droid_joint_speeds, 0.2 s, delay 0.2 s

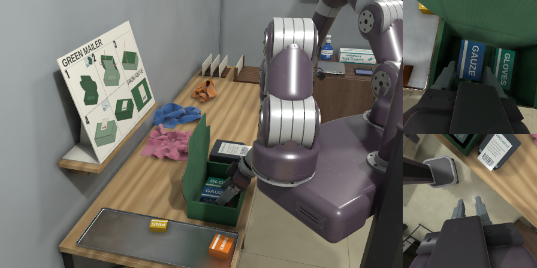R joints 17 39 11 103 26 34 -129, 443 -246 245, 0 26 -97, 100 0 0, 28. L joints -39 36 87 45 -80 33 157, 386 81 59, 41 37 -84, 66 -75 -1, 67. Torso joints 945. Base. Camera -405 717 841, 72 -50 -49, -57 -82 0

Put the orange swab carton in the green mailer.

[0.00, 0.02, -0.01, -0.02, -0.01, 0.01, 0.01, 0.71, 0.24, 0.19, -1.06, 0.84, 1.32, -0.14, -1.55, 0.28, 0.000, 0.000, 0.000, 0.00]
